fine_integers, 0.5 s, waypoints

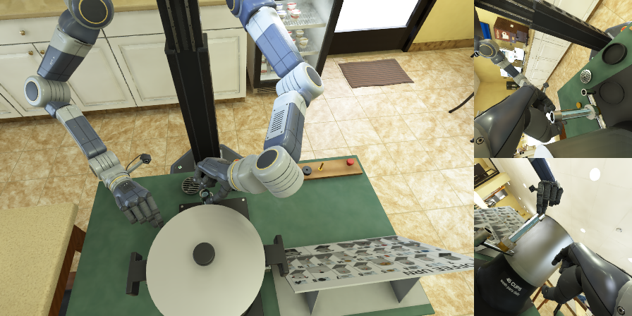R 568 -82 185, 68 41 -61, 39 50 77, 30, tips 15 15 124, 15 78 125, 7 44 74, -10 40 66, -21 39 59. L 542 58 277, 20 -54 -82, 93 36 0, 15, tips 15 -26 124, 15 -69 126, 7 -44 63, -10 -41 57, -22 -41 52. Base. Camera 830 113 807, -59 4 -81, 10 100 -2
56797,-8172,18546,9498,22403,9715,3033,1463,1544,12426,1478,7760,12517,657,4395,7390,-1014,3989,6593,-2128,3858,5904,54210,5837,27678,14747,21449,-4669,1544,1539,-2611,12389,1479,-6870,12558,690,-4440,6336,-1015,-4145,5698,-2234,-4111,5178,0,0,0

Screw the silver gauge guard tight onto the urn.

56765,-8113,18572,9494,22404,9709,3017,1472,1624,12422,1478,7718,12517,658,4395,7399,-1020,3979,6592,-2116,3887,5819,54093,5746,27556,6301,24683,-1882,1746,1543,-2488,12391,1481,-6943,12555,592,-4365,7325,-1006,-4039,6423,-2055,-3877,5790,5,3,1
